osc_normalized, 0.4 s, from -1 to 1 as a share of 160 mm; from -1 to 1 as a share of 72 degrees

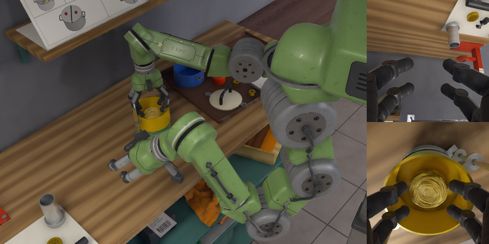R 622 -5 114, 0 0 -100, -63 -77 0, 50, tips 18 -32 146, 18 34 146, -18 33 146, -18 -33 147. L 421 322 276, 75 1 -67, -2 100 0, 35, tips 18 26 147, 18 -26 146, -18 -26 146, -18 26 146. Base. Camera -103 784 997, 45 -59 -67, -83 -56 -6

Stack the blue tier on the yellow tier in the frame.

[-0.003, -0.001, 0.075, 0.000, 0.000, 0.000, 0.18, 0.000, 0.000, 0.000, 0.000, -0.006, 0.000, 0.000, -0.006, 0.000, 0.000, -0.008, 0.000, 0.000, 0.000, 0.000, 0.000, 0.000, 0.000, 0.43, 0.000, 0.000, 0.000, 0.000, 0.000, 0.000, 0.000, 0.000, 0.000, 0.000, 0.000, 0.000, 0.000, 0.000, 0.000]
